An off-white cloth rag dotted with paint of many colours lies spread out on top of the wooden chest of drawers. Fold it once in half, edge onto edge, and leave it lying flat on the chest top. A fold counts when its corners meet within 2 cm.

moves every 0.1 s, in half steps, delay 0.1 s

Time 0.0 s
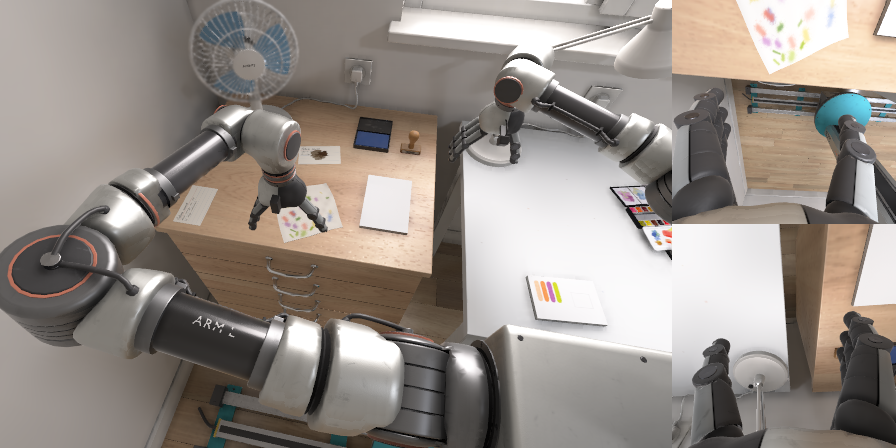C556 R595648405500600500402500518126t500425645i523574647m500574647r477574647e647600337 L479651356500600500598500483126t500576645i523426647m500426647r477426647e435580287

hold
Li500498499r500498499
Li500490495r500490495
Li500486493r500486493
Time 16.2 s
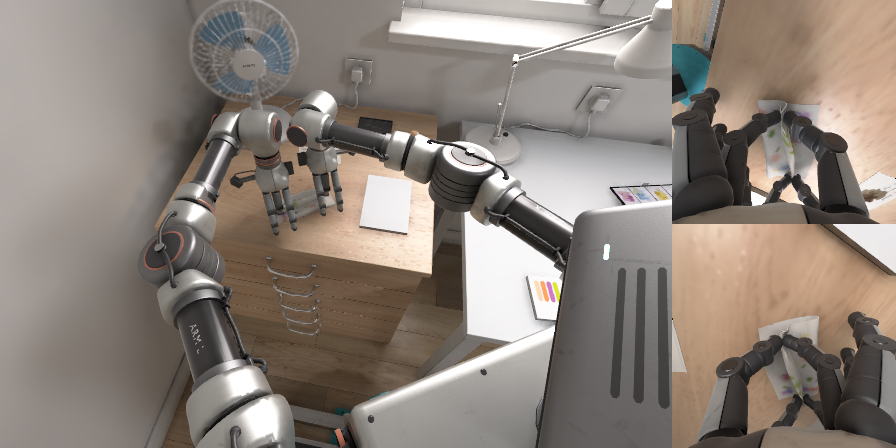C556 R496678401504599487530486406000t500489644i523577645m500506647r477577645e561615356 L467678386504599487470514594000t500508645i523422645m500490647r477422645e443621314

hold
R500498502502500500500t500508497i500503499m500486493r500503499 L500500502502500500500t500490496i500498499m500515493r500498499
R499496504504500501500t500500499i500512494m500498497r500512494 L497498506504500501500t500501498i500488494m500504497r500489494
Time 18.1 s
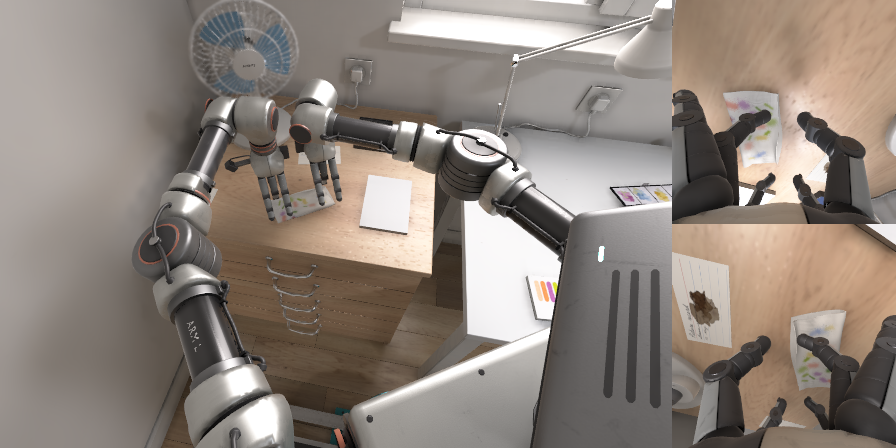C556 R494667408499600505530505405030t500475645i523603629m500523647r477603629e572608363 L464667396499600505470495595030t500525645i523402633m500477646r477405635e439614313

R514440455e541472522 L514440455i500496496
R511464467 L509464467r500496497
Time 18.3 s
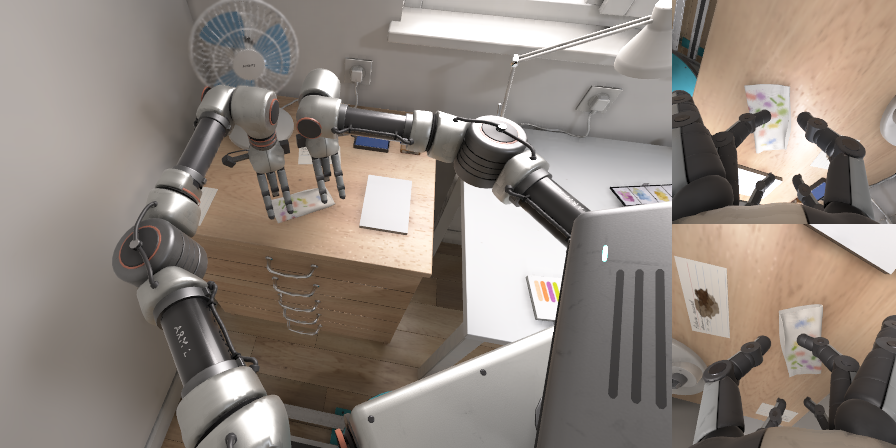C556 R496659402498600505530505405030t500475645i523603629m500523647r477603629e577605366 L466658390498600505470495595030t500525645i523401632m500477646r477403634e436612311

R504482482 L504484484r500496496
Lr500497497
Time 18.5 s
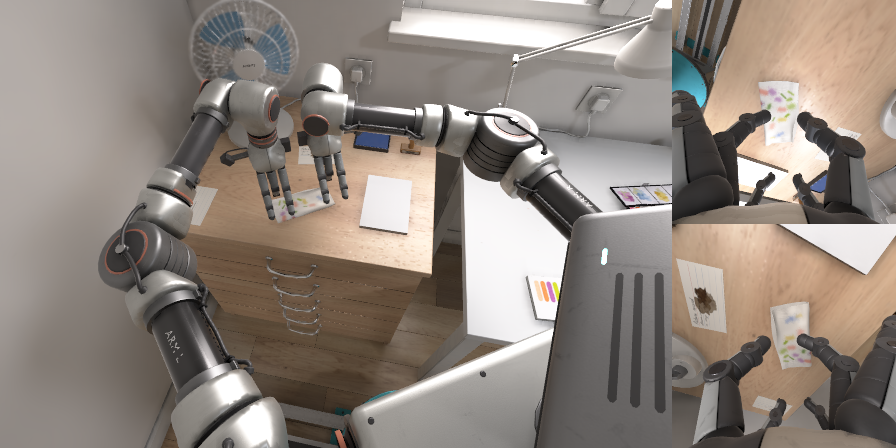C556 R497655399499600505530505405030t500475645i523603629m500523647r477603629e578604367 L466655387499600505470495595030t500525645i523401633m500477646r477401632e434612310

L502500500r500497497
hold
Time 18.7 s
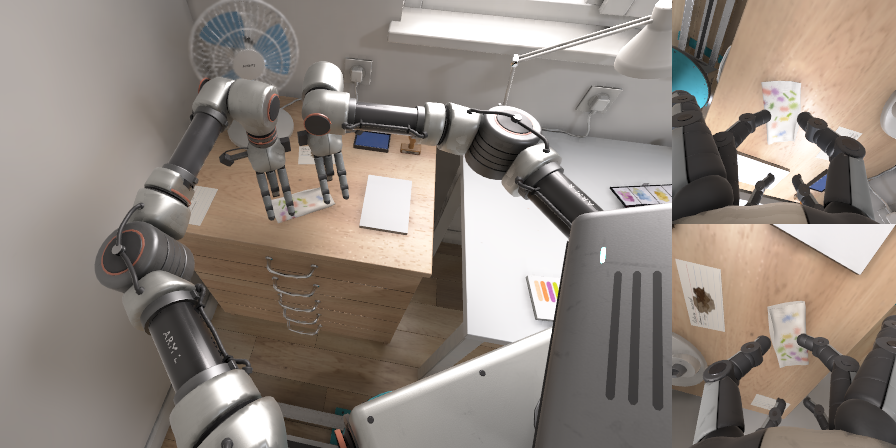C556 R497655399499600504530505405030t500475645i523603629m500523647r477603629e578604366 L466655387499600504470495595030t500525645i523401633m500477646r477399631e434611310

hold
hold
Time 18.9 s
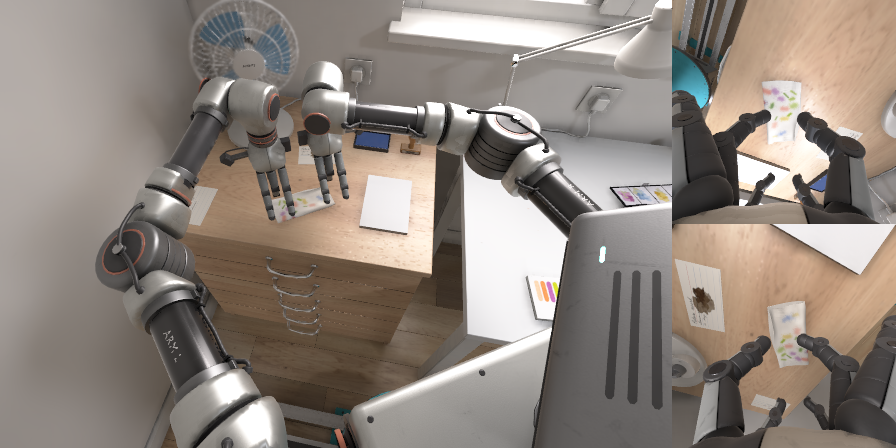C556 R497655399499600504530504405030t500475645i523603629m500523647r477603629e578604366 L467655387499600504470496595030t500525645i523401633m500477646r477398629e434611310

hold
hold
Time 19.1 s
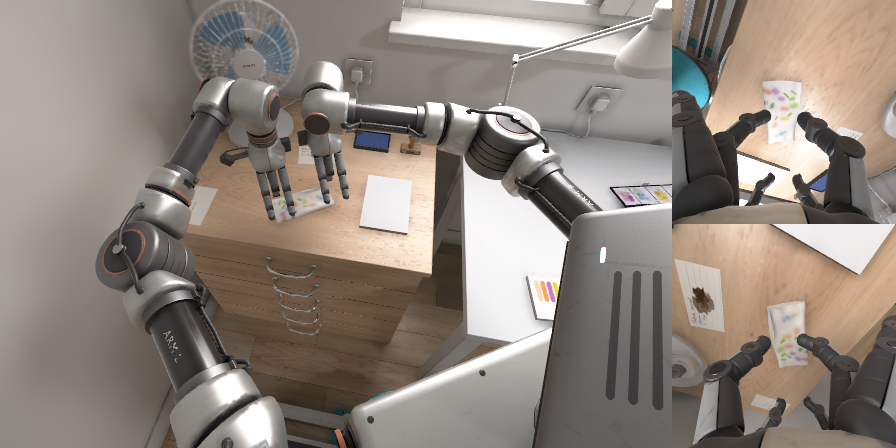C556 R497655399499600504530504405030t500475645i523603629m500523647r477603629e578604366 L467655387499600504470496595030t500525645i523401633m500477646r477398629e434611310

hold
hold
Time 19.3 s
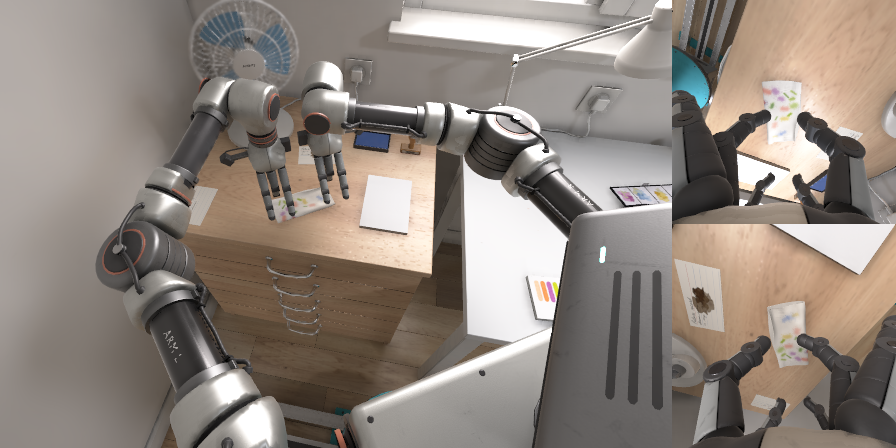C556 R497655399499600504530504405030t500475645i523603629m500523647r477603629e578604366 L467655387499600504470496595030t500525645i523401633m500477646r477398629e434611310

hold
hold
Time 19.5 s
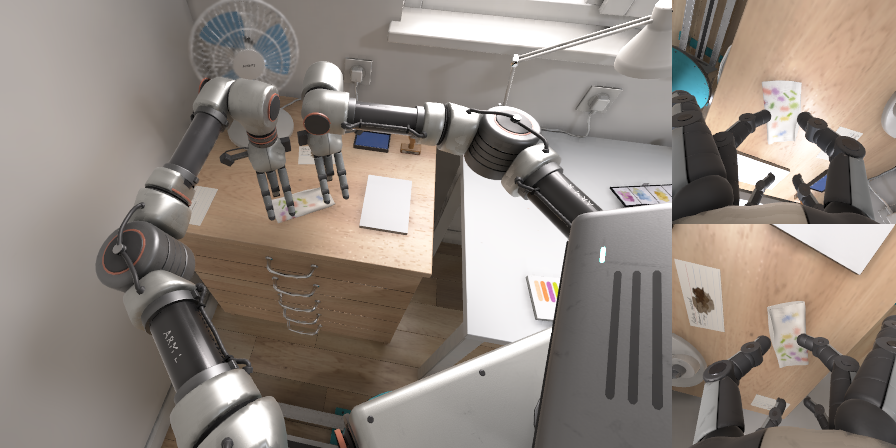C556 R497655399499600504530504405030t500475645i523603629m500523647r477603629e578604366 L467655387499600504470496595030t500525645i523401633m500477646r477398629e434611310

done
